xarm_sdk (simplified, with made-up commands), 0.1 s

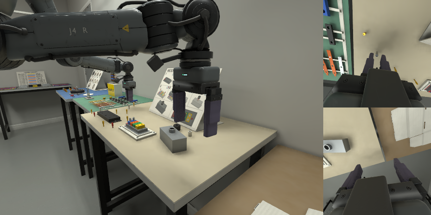R 268 -369 155, 0 0 -100, -14 -99 0, 94. L 484 380 69, 0 0 -100, 1 -100 0, 22. Base. Camera 2 -600 280, 59 77 -25, 79 -61 -2
right.set_servo_cartesian([268.5, -368.5, 154.6, -180.0, 0.0, -8.0])
right.set_gripper_position(850)
left.set_servo_cartesian([484.0, 380.2, 68.7, 179.7, -0.1, 0.3])
left.set_gripper_position(197)
base.move(0.0, 0.0, 0.0)

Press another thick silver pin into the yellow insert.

right.set_servo_cartesian([268.3, -368.9, 154.7, -180.0, 0.1, -8.0])
left.set_servo_cartesian([485.0, 382.2, 56.7, 179.8, -0.3, 0.3])
